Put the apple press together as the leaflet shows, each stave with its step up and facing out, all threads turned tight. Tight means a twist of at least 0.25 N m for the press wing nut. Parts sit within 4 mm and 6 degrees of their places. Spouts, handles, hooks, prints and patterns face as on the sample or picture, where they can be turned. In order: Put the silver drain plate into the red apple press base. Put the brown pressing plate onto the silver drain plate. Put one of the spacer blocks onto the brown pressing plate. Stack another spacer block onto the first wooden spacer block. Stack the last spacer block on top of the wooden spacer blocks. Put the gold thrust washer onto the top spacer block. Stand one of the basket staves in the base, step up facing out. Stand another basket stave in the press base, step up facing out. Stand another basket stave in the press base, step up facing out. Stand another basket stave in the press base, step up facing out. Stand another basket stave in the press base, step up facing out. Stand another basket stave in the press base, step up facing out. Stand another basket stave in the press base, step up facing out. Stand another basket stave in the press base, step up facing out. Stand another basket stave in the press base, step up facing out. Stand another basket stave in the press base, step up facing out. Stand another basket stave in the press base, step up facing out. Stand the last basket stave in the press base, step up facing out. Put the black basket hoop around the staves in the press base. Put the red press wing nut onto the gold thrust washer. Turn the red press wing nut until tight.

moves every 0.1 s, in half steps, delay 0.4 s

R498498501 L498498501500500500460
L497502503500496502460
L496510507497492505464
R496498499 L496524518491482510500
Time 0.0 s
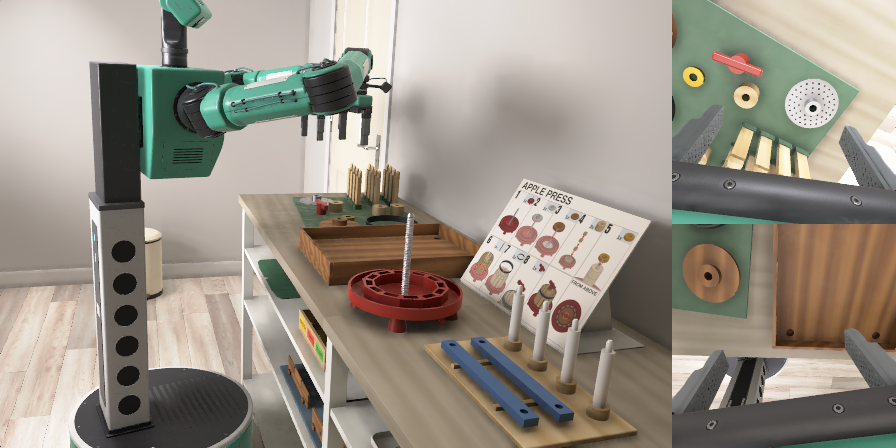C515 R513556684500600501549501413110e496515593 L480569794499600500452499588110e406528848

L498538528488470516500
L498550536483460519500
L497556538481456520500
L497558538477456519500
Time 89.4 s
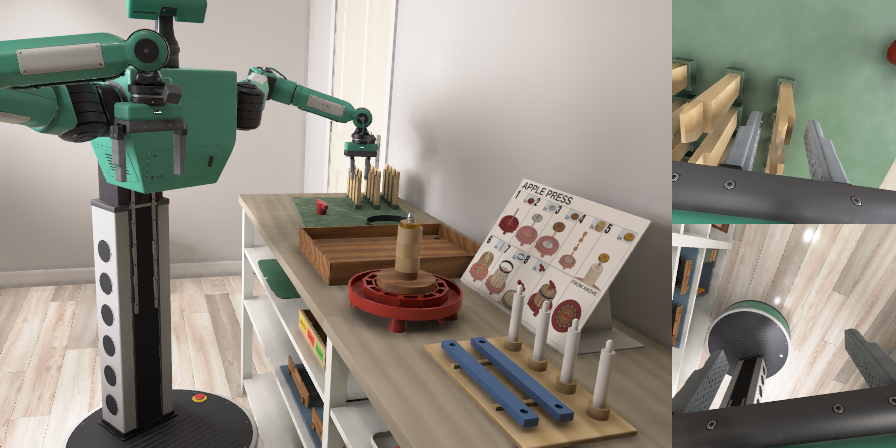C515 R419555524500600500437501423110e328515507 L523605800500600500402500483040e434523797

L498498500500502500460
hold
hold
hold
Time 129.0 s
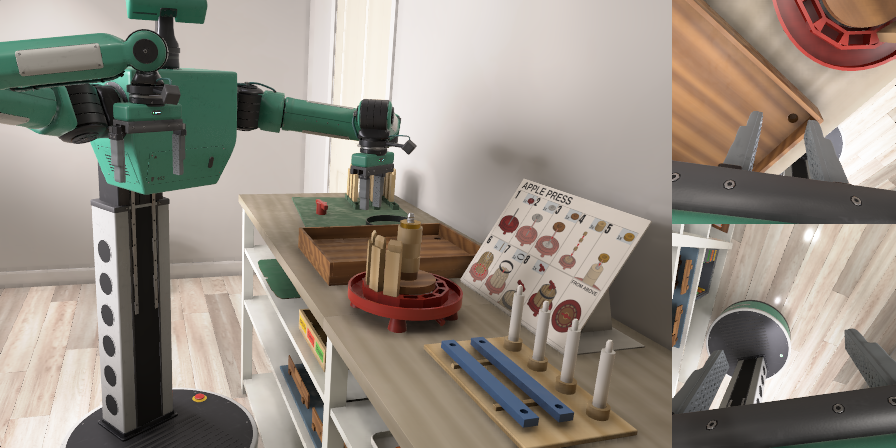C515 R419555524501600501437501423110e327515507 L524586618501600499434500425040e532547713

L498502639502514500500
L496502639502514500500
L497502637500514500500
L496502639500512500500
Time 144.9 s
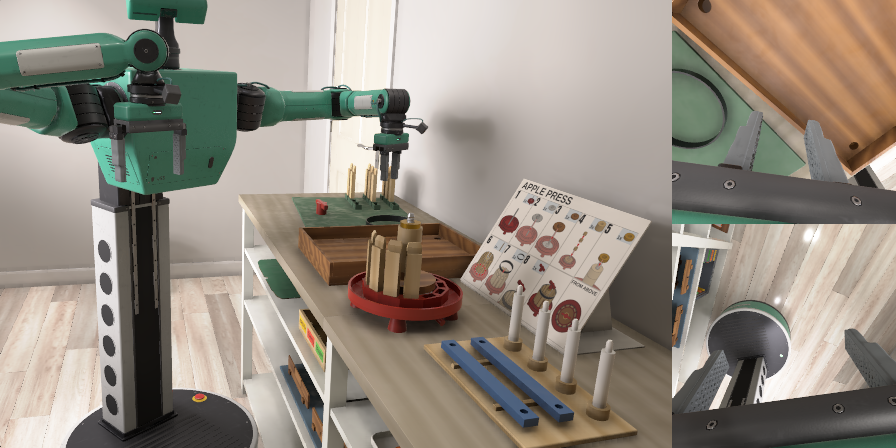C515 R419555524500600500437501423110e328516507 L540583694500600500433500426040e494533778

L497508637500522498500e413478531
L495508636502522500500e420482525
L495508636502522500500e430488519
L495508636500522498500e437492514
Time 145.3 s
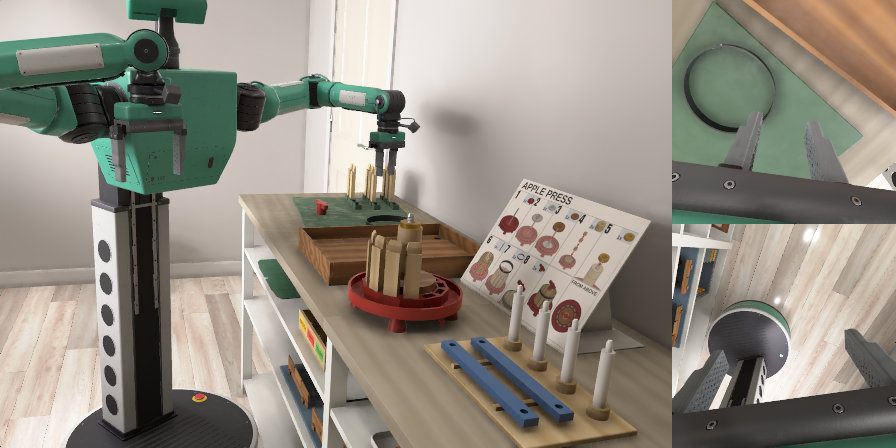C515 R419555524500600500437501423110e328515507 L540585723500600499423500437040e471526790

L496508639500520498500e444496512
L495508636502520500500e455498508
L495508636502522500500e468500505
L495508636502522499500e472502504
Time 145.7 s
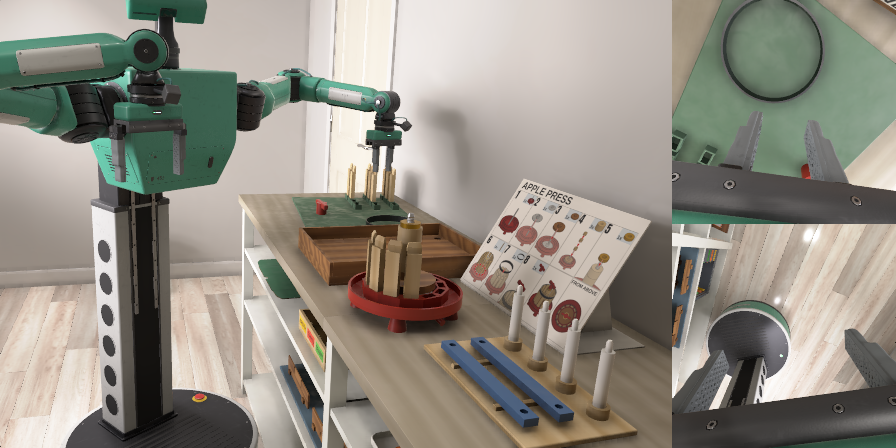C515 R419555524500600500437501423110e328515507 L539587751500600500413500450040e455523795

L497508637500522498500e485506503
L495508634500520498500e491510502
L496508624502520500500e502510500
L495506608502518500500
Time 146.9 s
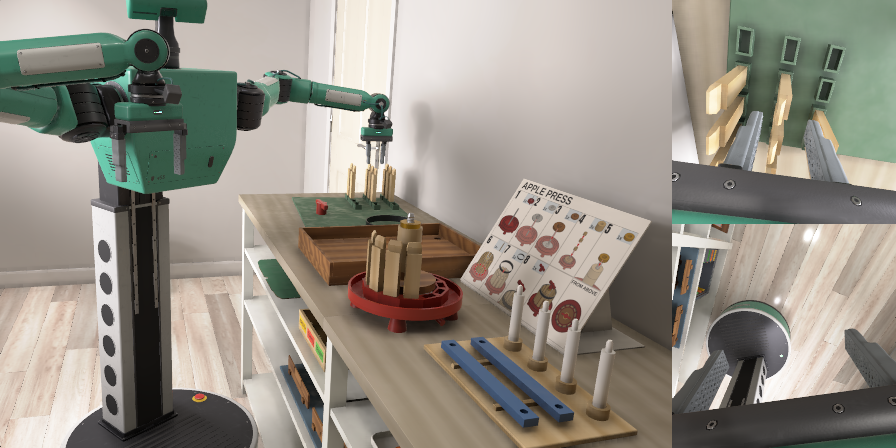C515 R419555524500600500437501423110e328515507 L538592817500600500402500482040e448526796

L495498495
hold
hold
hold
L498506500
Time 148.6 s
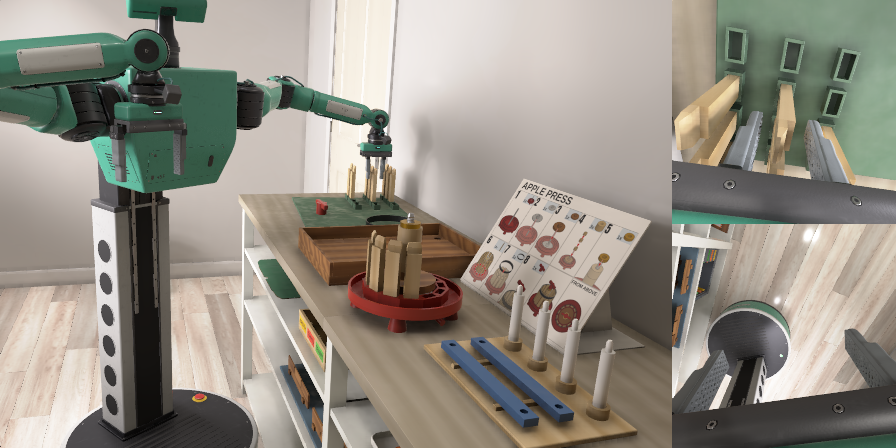C515 R419555524500600500437501423110e328515507 L538606816500600500401500483040e450530796

hold
hold
hold
hold
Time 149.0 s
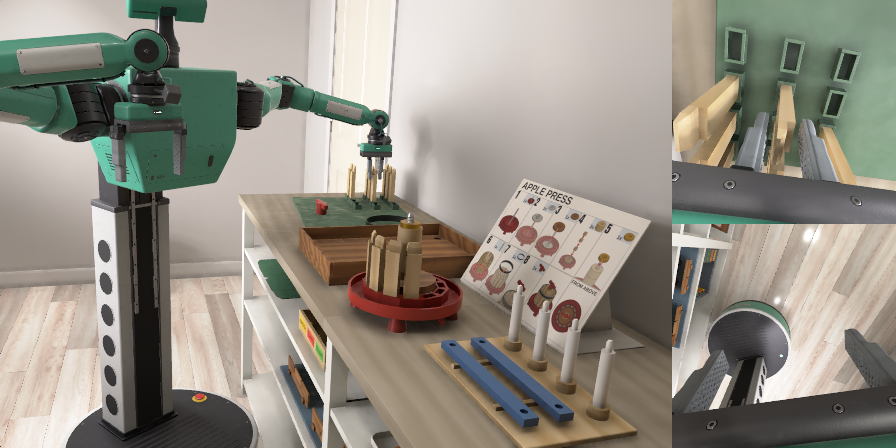C515 R419555524500600500437501423110e328515507 L538606816500600500401500483013e450530796

L498482501
L498464500
L498440491500498498500
L499428477500494498500
L500438449500488500500e490484500
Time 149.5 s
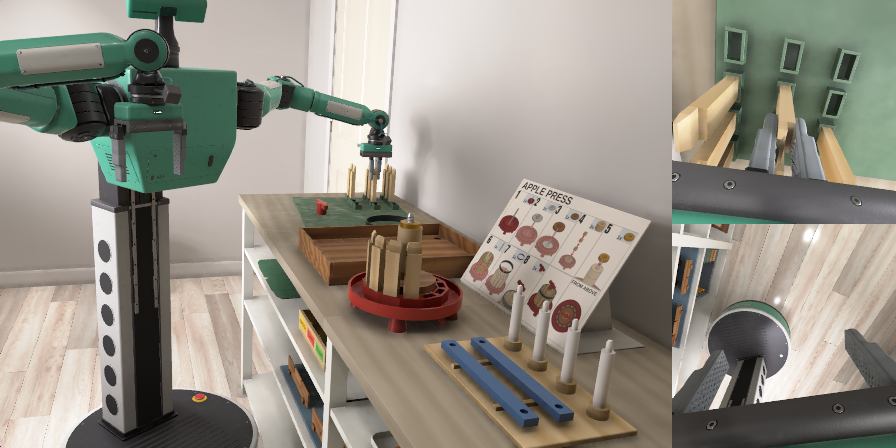C515 R419555524500600500437501423110e328515507 L538605816499600500401499483013e450530796

L505460417498484500500e496490499
L508480389498478500500e502490499
L509490373498472500500e511494498
L509496365500470500500e521494497
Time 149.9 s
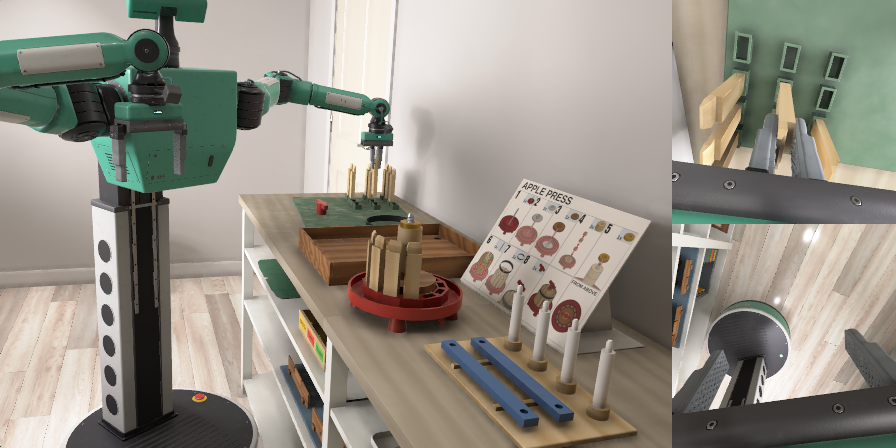C515 R419555524500600500437500423110e328515507 L539594813500600500402500480013e448526796

L508496362498472501500e530494495
L508496360498472501500e541500493
L510494361498470500500e549506491
L511494363498470500500e556506488
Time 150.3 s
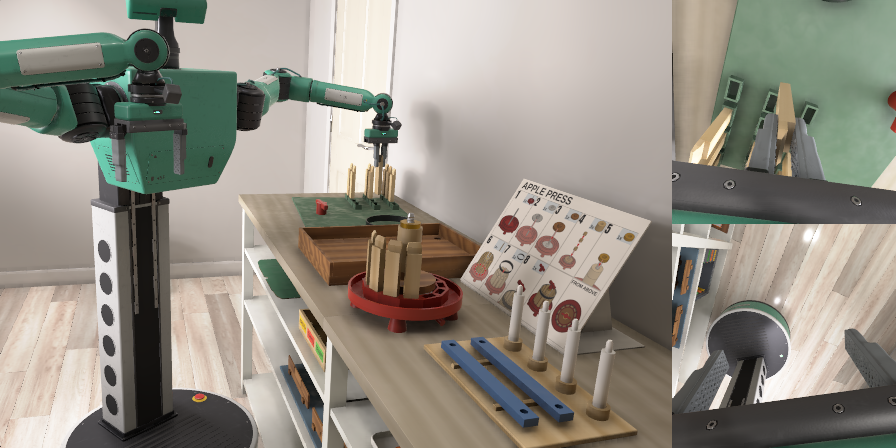C515 R419555524500600500437500423110e328515507 L541590786500600501408501461013e449524796

L509496365498470500500e568512483
L510496363498470500500
L510494363500470500500
L510494363500470500500
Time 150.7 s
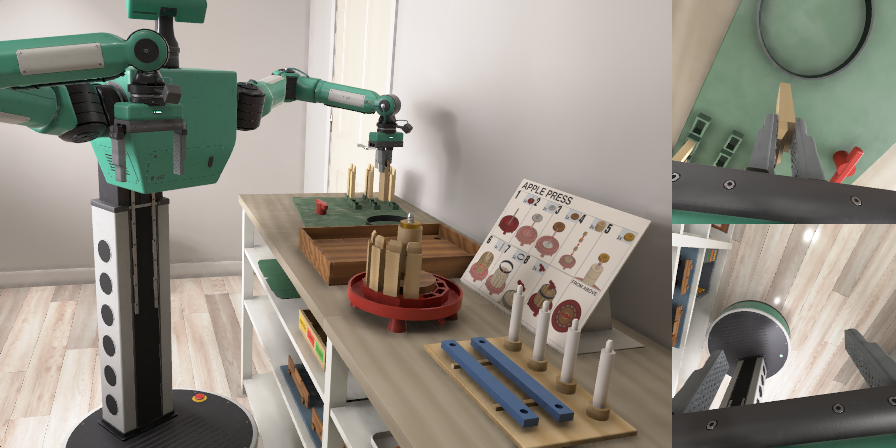C515 R419555524500600500437501423110e328515507 L543590756500600500418500443013e459524794

L509494365498470500500
L511494365498470500500
L511494365498472500500
L510496363500472500500
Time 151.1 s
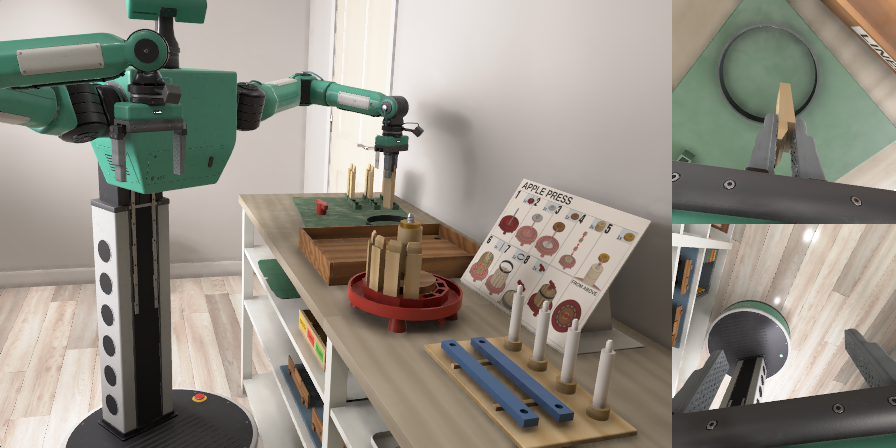C515 R419555524500600500437501423110e328515507 L546589731500600501430501428013e471526790

L510496363500470502500
L510494363500470500500
L509494365498470500500e590532404
L509494365498470500500e584522396
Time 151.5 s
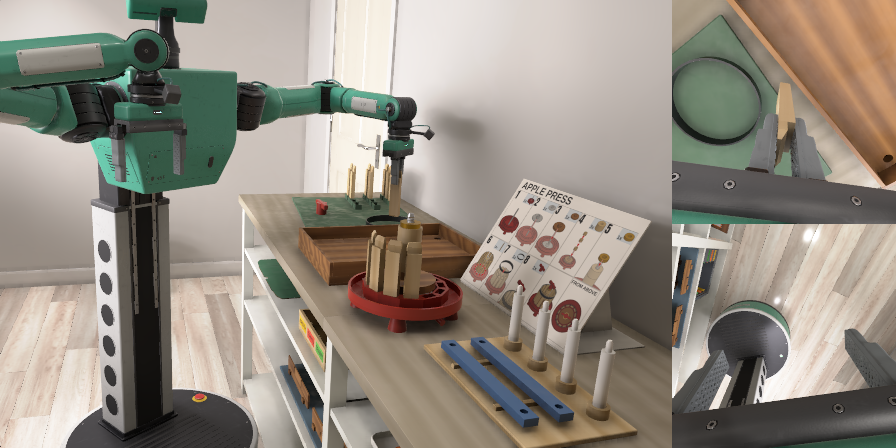C515 R419555524500600500437501423110e328515507 L548589702501600500447500415013e491532780

L511494365500470500500
L511494365500472500500
L510494363498472500500
L509494365499470498500
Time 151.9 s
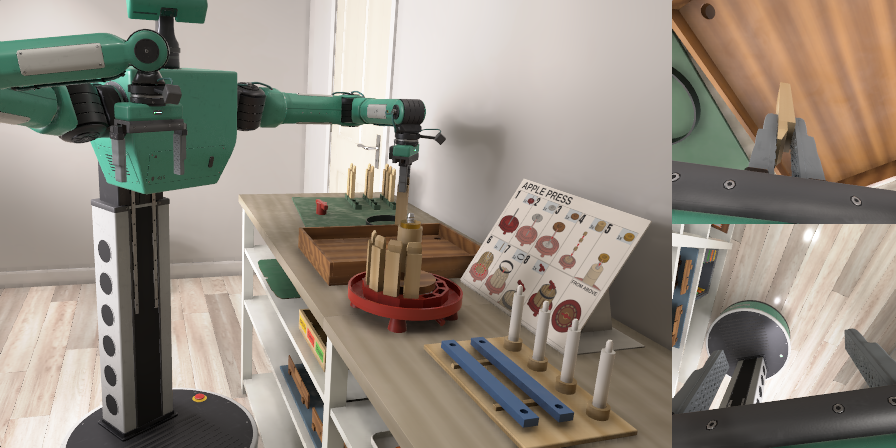C515 R419555524500600500437501423110e328515507 L551588673500600500466500406013e511539761

L509494365500470498500
L511494365500470500500
L511494365498472500500
L511496365499472498500
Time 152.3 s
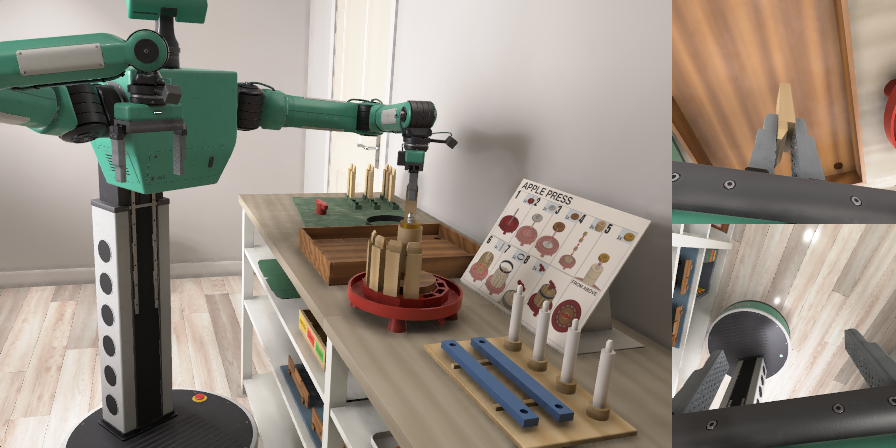C515 R419555524500600500437501423110e328515507 L553588644500600500487500401013e526543736

L509496366499470498500
L507496366498470500500
L505494366498472500500
L501494365500472498500
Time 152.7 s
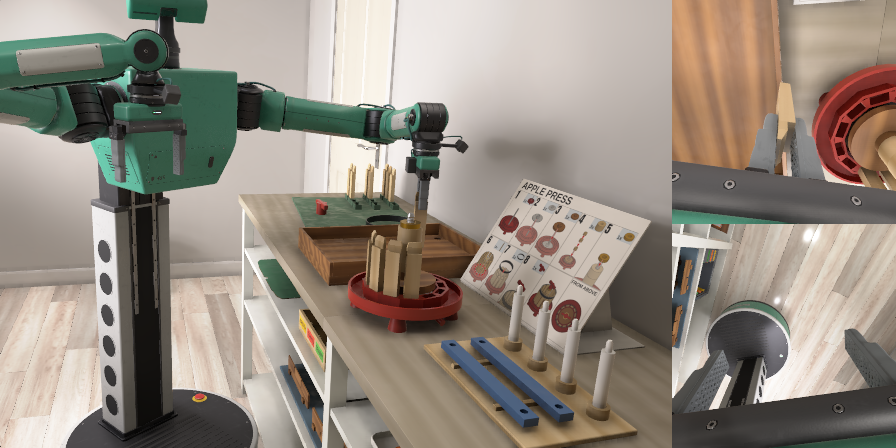C515 R419555524500600500437501423110e328515507 L556587615500600501508501400013e533545708

L495496365500470498500
L489494370499472498500
L487496382498474500500
L486502409498480500500
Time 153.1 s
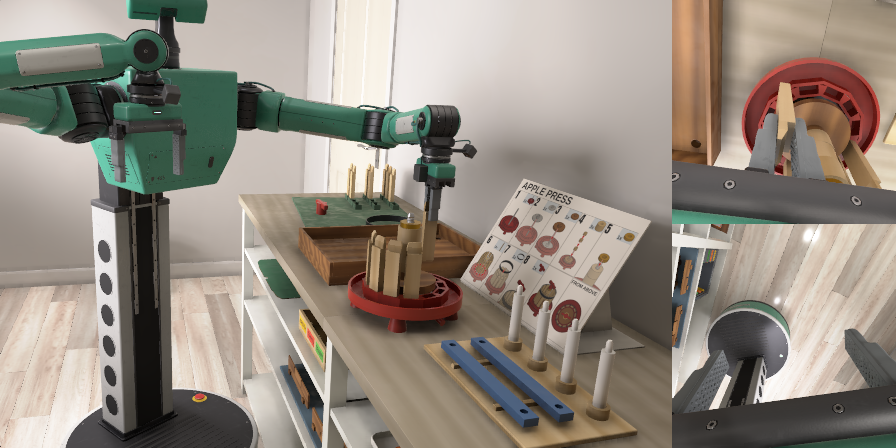C515 R419555524500600500437501423110e328515507 L557586586500600501529501404013e532544679

L488510438499484498500
L495520470
L500524490
L501518502
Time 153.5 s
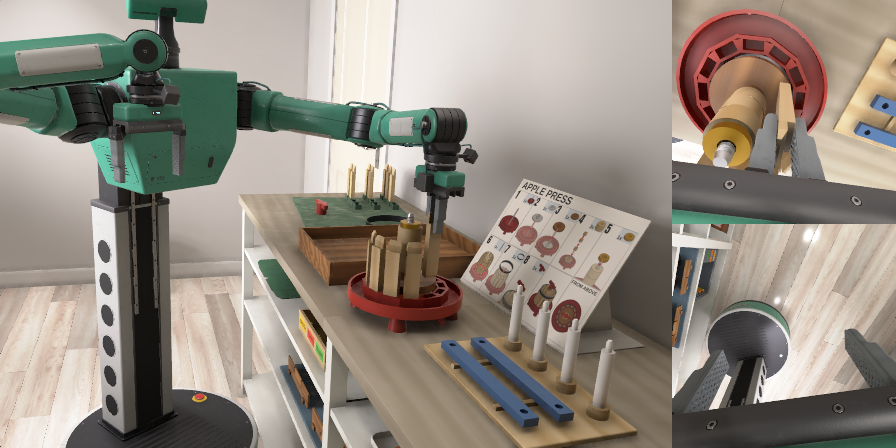C515 R419556524500600500437501423110e327515507 L554586559500600501548501412013e521540648

hold
hold
L499498504
L499498504
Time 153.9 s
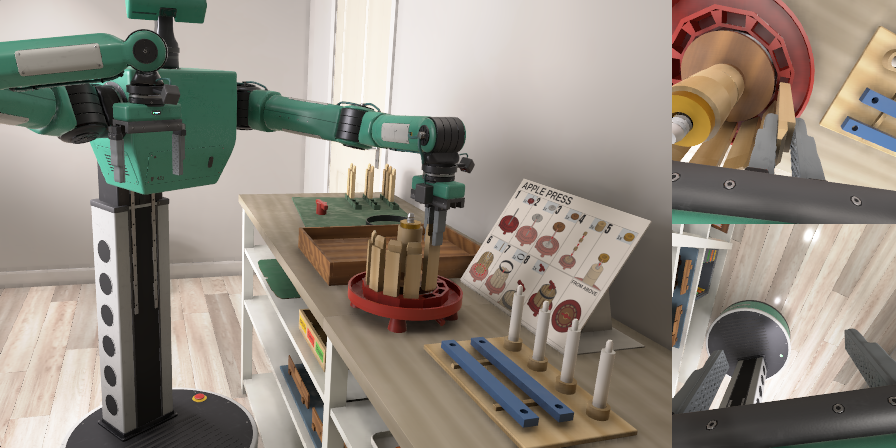C515 R419555524500600500437501423110e328515507 L553591552501600501552500415013e514540637

L499500504500498500500
L501504506
L500510508
L500514508
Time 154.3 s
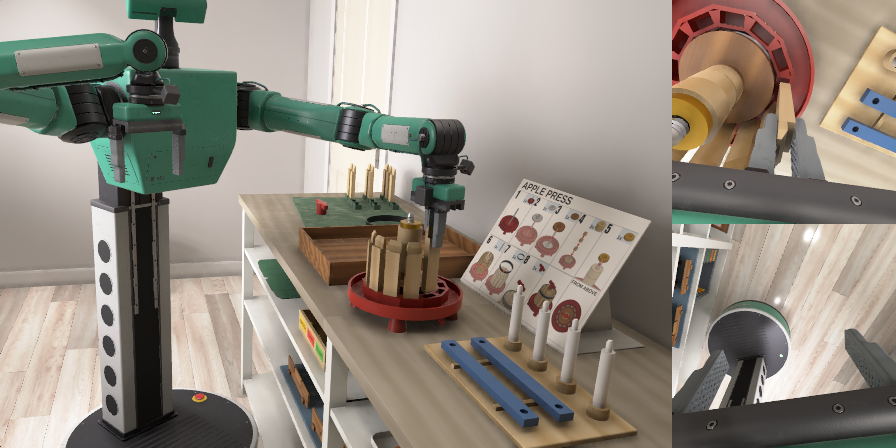C515 R418556524501600500437501423110e327515507 L553591552501600501552500415013e514540637

L499514506
L499514504
L499516504
L497520503
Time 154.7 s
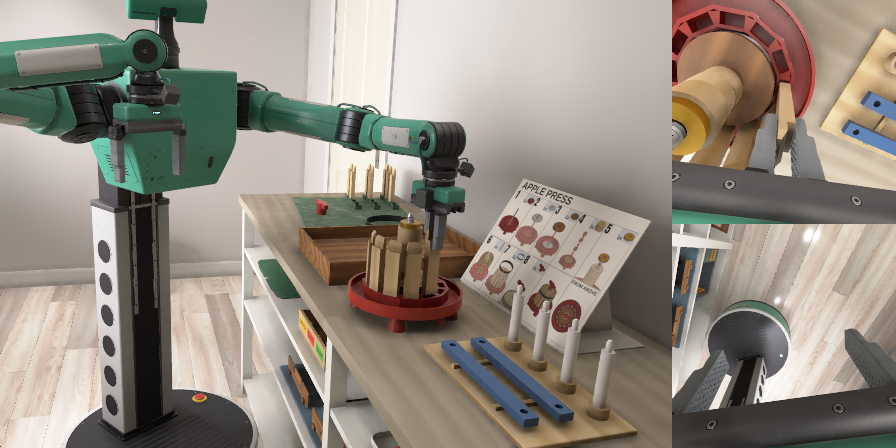C515 R419556524501600501437501423110e327515507 L553593553501600501553500415013e514542638

L497522503
L499516504
L499510504
L499502504498498500500
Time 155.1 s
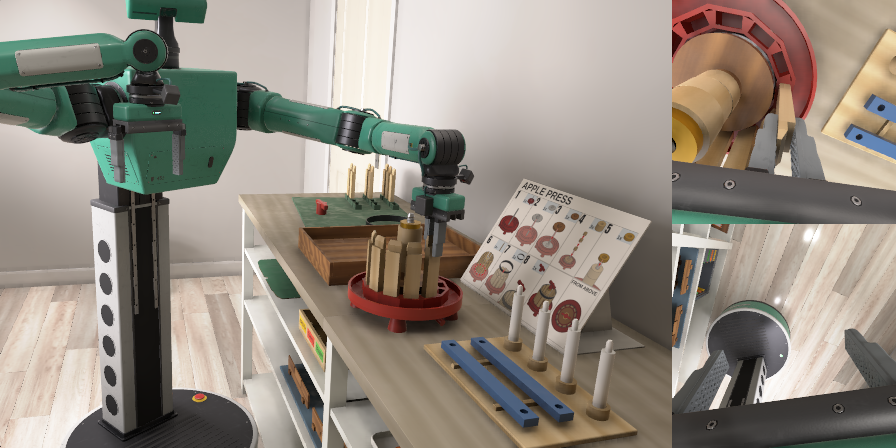C515 R419556524501600501437501423110e327515507 L553596553501600501553501415013e514543637

hold
hold
hold
L497502503500500500527
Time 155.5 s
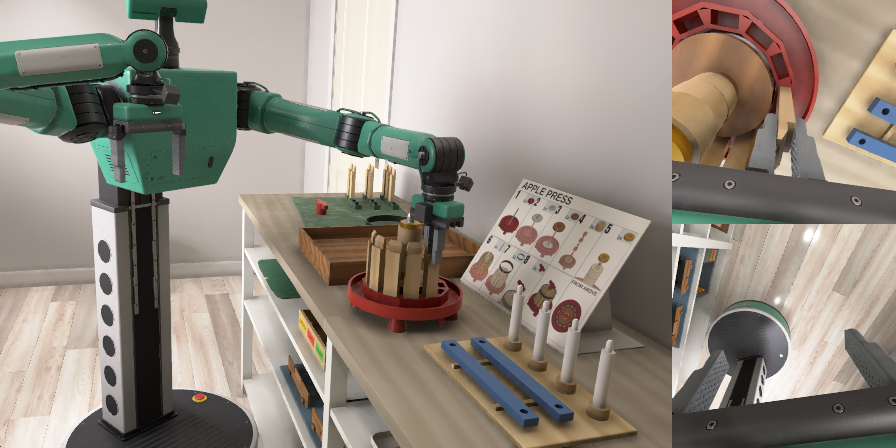C515 R419555524501600500437501423110e327515507 L553600553501600501553500415013e514545637

hold
L499500504
hold
hold
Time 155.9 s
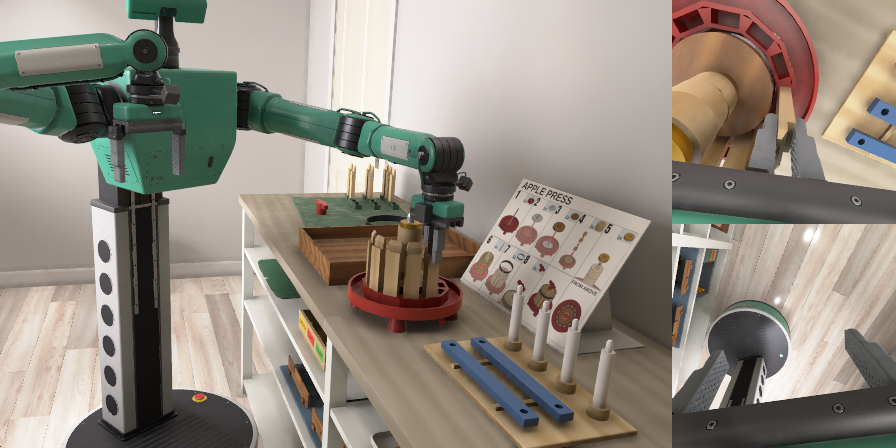C515 R419556524501600500437501423110e328515507 L553600553501600501554500416013e514545638

hold
hold
hold
hold
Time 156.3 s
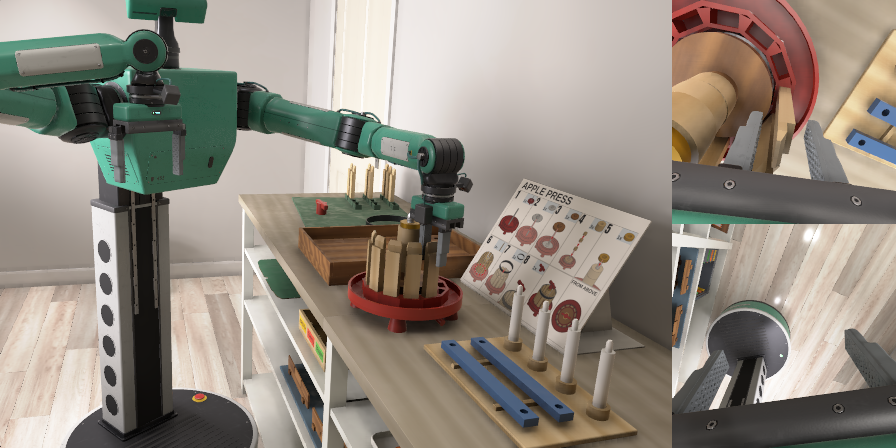C515 R419556524501600500437501423110e328515507 L553600553501600501554500416040e514545638

L499498506
L498498510
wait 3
L499482504
L499464504
L501438506500502500500
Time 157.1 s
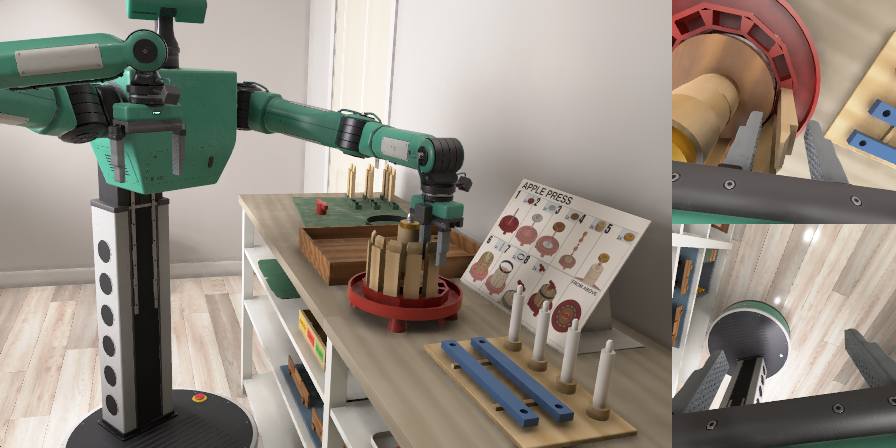C515 R419556524501600500437501423110e327515507 L553600553501600501553500416040e515545639

L501424513
L506436528500506500500
L513464548500510500500
L521488579500516502500
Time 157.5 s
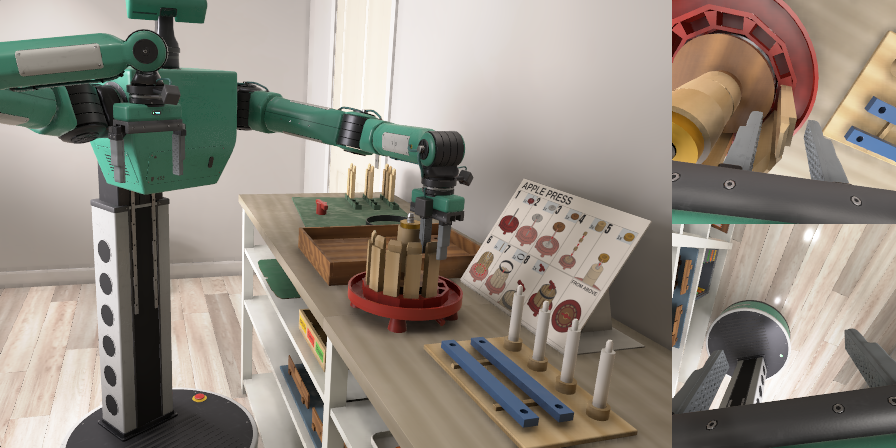C515 R419556524501600501437501423110e327515507 L553595553501600501553500415040e515544639

L524498606500522502500
L521502628500526500500
L515504637500528500500
L508504642500530500500
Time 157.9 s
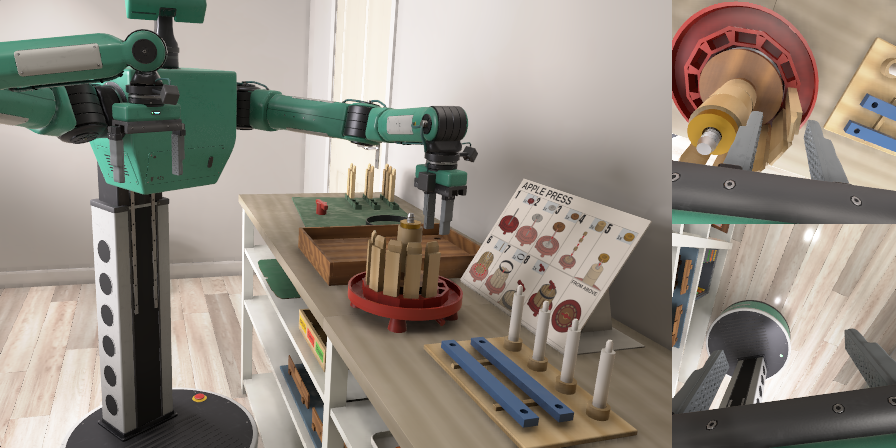C515 R418556524501600501437501423110e328515507 L556584562501600501547500412040e522539649

L502504642500530502500
L497502643500530502500
L495502643502530500500
L495504643502530500500
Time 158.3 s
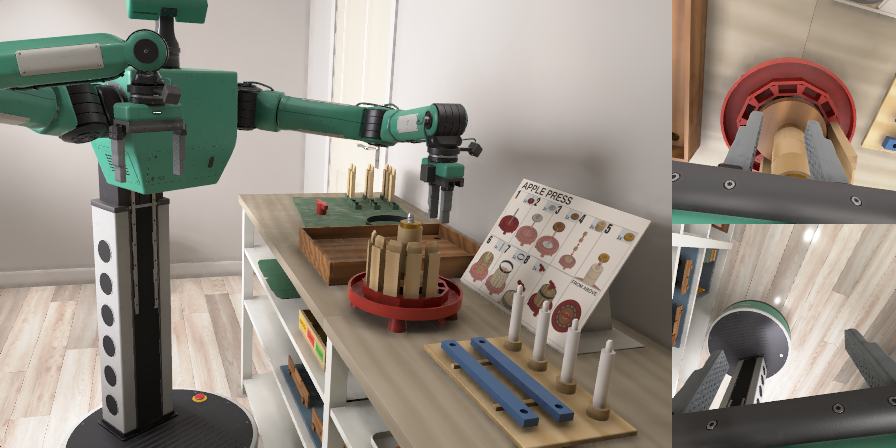C515 R419555524501600501437501423110e327515507 L560585586501600500531500405040e530542670

L496504641502530500500
L496504641500528502500
L493504642500528502500
L495502643502530500500
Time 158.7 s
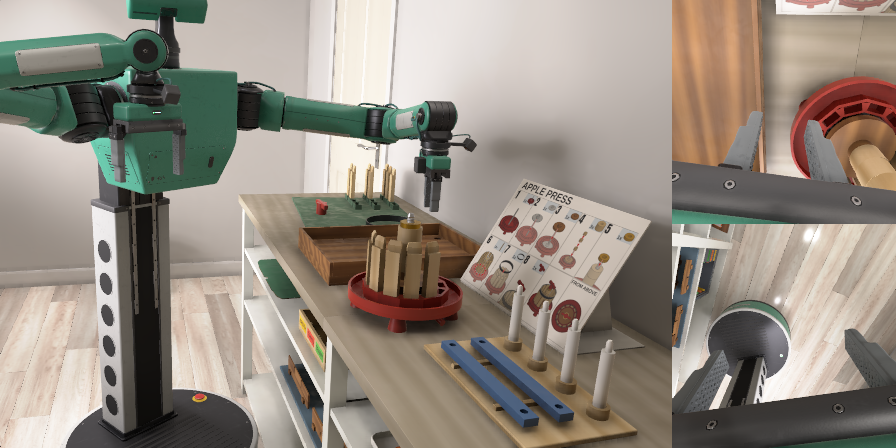C515 R419555524501600501437501423110e327515507 L560586615501600500510500400040e534544700

L494502640502530500500
L494502638500528500500
L494504638500528500500
L494502638502530500500
